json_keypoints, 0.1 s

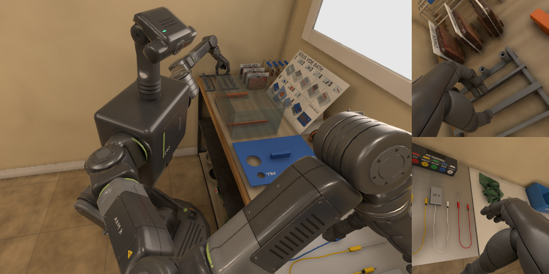R 568 -264 364, 0 0 -100, 100 0 0, 96, tips 15 -12 123, 21 106 124, 4 106 125, -13 107 122, -28 104 102. L 47 830 75, -9 -5 -99, -86 -50 11, 28, tips 15 -25 124, 24 -68 125, 6 -69 125, -10 -40 66, -22 -39 60. Base. Camera 356 -492 719, -21 72 -66, 95 31 4
{"right": {"points": [568.1, -264.2, 484.4, 509.9, -264.3, 364.5, 625.9, -264.3, 364.3], "thumb": [15.0, -12.0, 123.1], "index": [21.1, 105.6, 124.2], "middle": [4.0, 106.3, 125.3], "ring": [-12.5, 106.7, 121.6], "little": [-28.1, 104.4, 102.2]}, "left": {"points": [58.3, 836.0, 194.7, 26.6, 817.6, 77.9, 68.0, 841.7, 72.8], "thumb": [15.1, -25.1, 124.4], "index": [23.6, -67.8, 125.2], "middle": [6.0, -68.6, 125.4], "ring": [-9.8, -40.5, 66.1], "little": [-21.6, -39.0, 59.9]}, "base": [0.0, 0.0, 0.000]}

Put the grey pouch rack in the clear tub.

{"right": {"points": [567.7, -263.9, 484.6, 509.5, -264.0, 364.7, 625.5, -264.0, 364.5]}, "left": {"points": [43.2, 842.0, 186.2, 11.4, 823.8, 69.4, 52.8, 847.9, 64.3], "thumb": [15.2, -25.0, 124.4], "index": [23.8, -68.2, 124.6], "middle": [6.8, -67.9, 125.4], "ring": [-9.9, -40.8, 66.1], "little": [-21.4, -39.1, 60.0]}}
